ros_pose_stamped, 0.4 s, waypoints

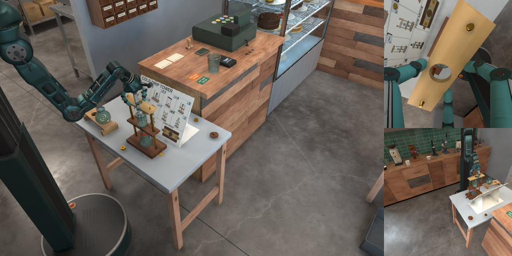R 468 110 310, 2 0 -100, -84 -54 -1, 69, tips 0 -49 152, 34 20 152, -34 20 151. Base. Camera 423 -1113 1181, 20 72 -66, 96 -29 -3
pose: {position: {x: 0.4684, y: 0.1099, z: 0.3102}, orientation: {x: -0.878, y: 0.479, z: -0.007, w: 0.005}}
gripper: {position: 0.0687}
thumb: {thumb_x: 0.0000, thumb_y: -0.0490, thumb_z: 0.1524}
index: {index_x: 0.0341, index_y: 0.0197, index_z: 0.1515}
middle: {middle_x: -0.0343, middle_y: 0.0198, middle_z: 0.1513}
base: {forward: 0.0000, left: 0.0000, turn_left: 0.000}

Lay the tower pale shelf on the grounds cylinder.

pose: {position: {x: 0.4688, y: 0.1100, z: 0.3025}, orientation: {x: -0.878, y: 0.479, z: -0.008, w: 0.005}}
gripper: {position: 0.0538}
thumb: {thumb_x: 0.0000, thumb_y: -0.0262, thumb_z: 0.1482}
index: {index_x: 0.0275, index_y: 0.0046, index_z: 0.1485}
middle: {middle_x: -0.0292, middle_y: 0.0047, middle_z: 0.1483}
base: {forward: -0.0001, left: 0.0000, turn_left: 0.000}
